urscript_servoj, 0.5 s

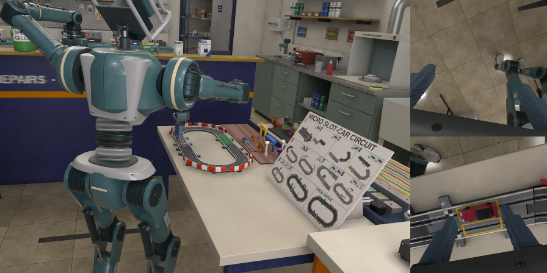R joints 77 26 -96 104 -104 82 -45, 403 -60 30, 0 0 -100, 83 56 0, 59. L joints 13 129 -9 107 128 -85 8, 326 445 320, 0 0 -100, 0 -100 0, 110. Torso joints 431. Base. Camera -1078 -675 581, 90 29 -33, 33 -94 6
servoj([1.3475, 0.4583, -1.6678, 1.8187, -1.8169, 1.4316, -0.7835]) # right
rq_move(119) # right
servoj([0.2224, 2.2483, -0.1534, 1.8747, 2.2345, -1.4836, 0.1447]) # left
rq_move(0) # left
set_torso([0.431])
set_base([0.000, 0.000, 0.0000])

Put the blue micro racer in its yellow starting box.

servoj([1.4111, 0.6847, -1.6131, 1.7941, -1.7213, 1.4566, -1.0418]) # right
rq_move(112) # right
